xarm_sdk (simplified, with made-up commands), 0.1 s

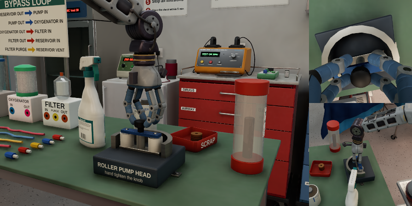R 672 -225 138, 0 0 -100, -21 -98 0, 23, tips 18 -20 146, 18 20 147, -18 23 147, -18 -23 147. Base. Camera -42 -624 352, 87 45 -20, 46 -89 0
arm.set_servo_cartesian([672.0, -225.0, 138.0, 179.8, 0.1, -12.1])
arm.set_gripper_position(156)
arm.move_thumb(18.4, -19.6, 146.4)
arm.move_index(18.4, 19.6, 146.8)
arm.move_middle(-18.4, 22.7, 147.3)
arm.move_ring(-18.4, -22.9, 147.3)
base.move(0.0, 0.0, 0.0)

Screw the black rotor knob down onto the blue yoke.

arm.set_servo_cartesian([668.2, -233.1, 137.9, 179.7, 0.0, -42.6])
arm.set_gripper_position(159)
arm.move_thumb(18.4, -20.1, 146.6)
arm.move_index(18.4, 19.9, 146.9)
arm.move_middle(-18.4, 9.9, 143.4)
arm.move_ring(-18.4, -9.4, 142.8)
